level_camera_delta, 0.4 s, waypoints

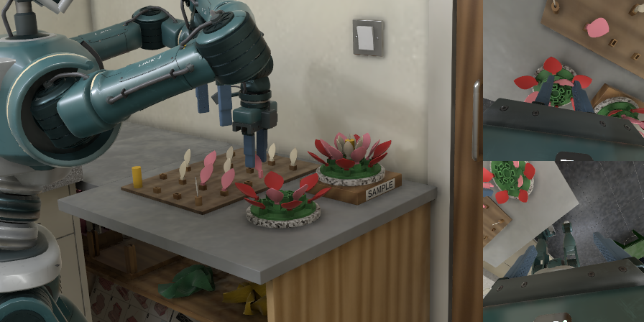R -69 324 1418, 0 100 0, 36 0 -93, 110. L 2 493 1681, -4 100 3, 54 0 84, 36. Base. Camera 1472, -2 28 96, 100 6 0

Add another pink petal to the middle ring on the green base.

R500500500 L503519449501420502496 B500500500
